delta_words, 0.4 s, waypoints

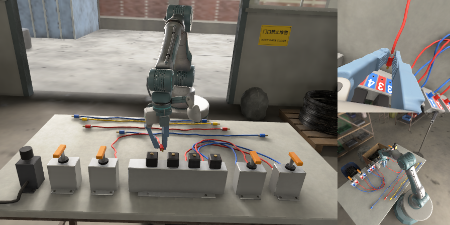R -2 488 804, 5 100 2, 97 -5 24, 12. Base. Camera 1369, 2 40 91, 100 -4 0

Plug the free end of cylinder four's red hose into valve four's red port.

R left 41 down 26 near 44 tipnear 1 cw 13 tipleft 3 close 12 B500500500
